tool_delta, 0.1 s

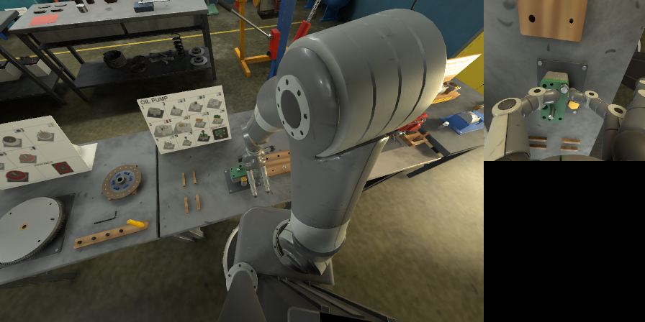R 46 701 354, 0 100 0, 33 0 -95, 15, tips 0 -20 158, 30 125 157, 0 18 161, -30 125 157. Base. Head 8 60. Camera 791, 0 87 50, 100 0 0

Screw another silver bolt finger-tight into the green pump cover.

R504500479500500478500t500499500i500499501m500500500r500499500 E500500
